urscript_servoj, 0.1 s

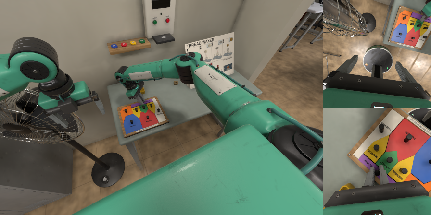R joints 80 13 -107 56 -88 94 -2, 658 -156 32, -31 -30 -90, -73 69 2, 14. L joints 89 34 -76 121 96 -102 88, 453 97 296, 0 0 -100, 0 -100 0, 110. Torso joints 630. Camera 124 -33 654, 55 -27 -79, -44 -90 0
servoj([1.3973, 0.2271, -1.8642, 0.9833, -1.5300, 1.6388, -0.0436]) # right
rq_move(223) # right
servoj([1.5550, 0.5915, -1.3315, 2.1091, 1.6769, -1.7765, 1.5280]) # left
rq_move(0) # left
set_torso([0.630])

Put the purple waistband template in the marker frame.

servoj([1.3953, 0.2133, -1.8738, 0.9673, -1.5414, 1.6414, -0.0387]) # right
rq_move(254) # right
servoj([1.5547, 0.5914, -1.3317, 2.1076, 1.6766, -1.7764, 1.5265]) # left
